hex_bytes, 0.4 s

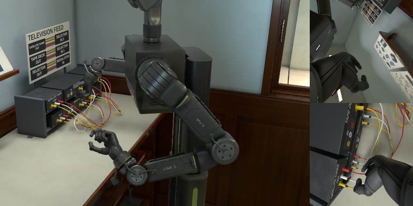R -382 705 1924, -75 40 -53, 15 88 45, 12, tips 14 22 90, 14 57 91, 5 37 63, -8 34 56, -18 33 50. L -200 601 1226, -89 -41 -22, 2 43 -90, 11, tips 14 -23 91, 14 -56 92, 6 -37 63, -8 -34 56, -18 -33 50. Base. Camera 892, 1 36 93, 100 -3 0

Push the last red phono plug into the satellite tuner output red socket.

52066661C94A7F38D1C237FB7C78007FD83A8018008008008008008008008008007FB8037FC800800800DE5800800800800800800800800800800800800800800800800800800
